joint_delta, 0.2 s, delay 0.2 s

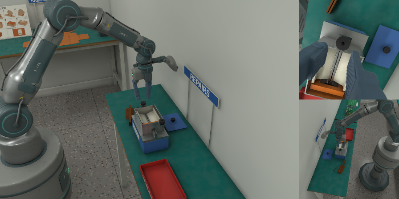R joints -26 33 95 0 52 104, 548 255 196, 0 0 -100, 98 20 0, 33. Torso joints 195. Base. Camera 438 -901 898, 9 84 -53, 99 -13 -3

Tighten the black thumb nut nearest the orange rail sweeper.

R601495486503522091500 B500500500
